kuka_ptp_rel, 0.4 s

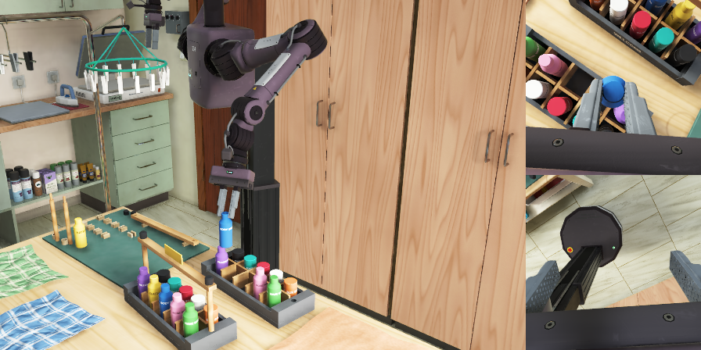R joints 46 142 13 140 -82 73 133, 222 -283 566, 12 6 -99, 2 -100 -6, 110. L joints 60 129 -98 116 -28 -14 -56, 232 642 231, 33 38 -87, 76 -65 1, 20. Torso joints 924. Base. Camera 636 1920 827, -35 -87 -34, -93 37 0

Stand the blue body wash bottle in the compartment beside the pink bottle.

R: PTP_REL {A1 0.02, A2 0.10, A3 -0.07, A4 -0.09, A5 -0.08, A6 0.03, A7 -0.21}
L: PTP_REL {A1 2.10, A2 -5.63, A3 -8.40, A4 -10.39, A5 3.75, A6 -1.10, A7 5.87}
L: GRIP(16.8)
